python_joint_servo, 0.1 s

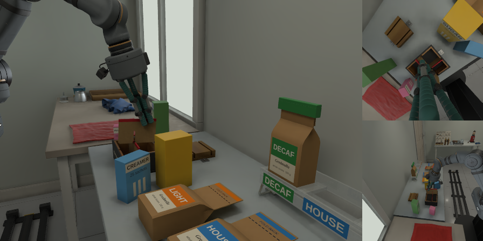R joints -60 90 28 92 -2 54 -52, 554 -57 921, 29 1 -96, 0 -100 -1, 8. Torso joints 673. Base. Camera 365 -765 1113, 38 89 -26, 92 -39 0
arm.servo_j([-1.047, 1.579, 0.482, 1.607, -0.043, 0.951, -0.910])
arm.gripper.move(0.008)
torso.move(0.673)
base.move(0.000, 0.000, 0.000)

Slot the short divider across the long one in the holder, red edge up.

arm.servo_j([-1.060, 1.592, 0.505, 1.625, -0.020, 0.900, -0.905])
arm.gripper.move(0.007)
